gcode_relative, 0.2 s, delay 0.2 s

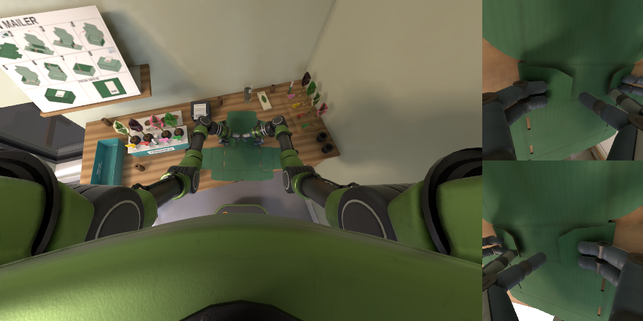R 559 -56 17, 0 35 -94, 0 -94 -35, 42, tips 0 -31 129, 12 29 130, -12 28 130. L 558 51 17, 0 -35 -94, 0 -94 35, 42, tips 0 31 129, 12 -29 130, -12 -28 130. Base. Head 0 69. Camera 91 0 910, 36 0 -93, 0 -100 0

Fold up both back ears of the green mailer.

T1 G91 G1 X-2.7 Y-12.2 Z34.0 A-5.9 B0.1 C0.0 S45.5
T2 G91 G1 X-3.1 Y12.0 Z34.3 A5.5 B0.1 C0.0 S45.2
